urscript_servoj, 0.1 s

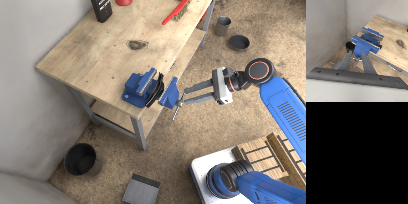R joints 87 -29 115 49 74 -72, 488 -392 130, 74 -28 -61, -35 -94 0, 39. Camera 722 -46 825, -12 -46 -88, -96 29 -3
servoj([1.5122, -0.5032, 2.0117, 0.8569, 1.2864, -1.2609])
rq_move(177)

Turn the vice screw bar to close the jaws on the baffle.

servoj([1.5201, -0.4661, 2.0473, 0.8753, 1.2445, -1.3249])
rq_move(246)
